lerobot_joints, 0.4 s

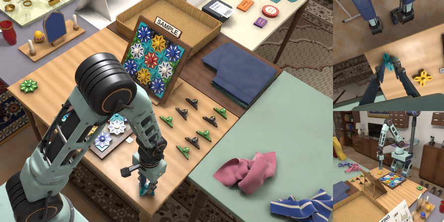R joints 20 28 4 136 -7 16 -5, 345 -92 38, 0 0 -100, 8 100 0, 28. Torso joints 347. Base. Camera -65 -393 1142, 50 33 -80, 65 -76 9
{"j1.pos": 20.0, "j2.pos": 27.7, "j3.pos": 4.1, "j4.pos": 136.2, "j5.pos": -7.2, "j6.pos": 16.0, "j7.pos": -5.0, "grip.pos": 20, "t1.pos": 347.4, "forward.pos": 0.0, "left.pos": 0.0, "turn_left.pos": 0.0}

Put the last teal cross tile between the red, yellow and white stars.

{"j1.pos": 19.9, "j2.pos": 27.7, "j3.pos": 4.1, "j4.pos": 136.3, "j5.pos": -7.1, "j6.pos": 16.1, "j7.pos": -4.9, "grip.pos": 6, "t1.pos": 347.4, "forward.pos": 0.0, "left.pos": 0.1, "turn_left.pos": 0.0}
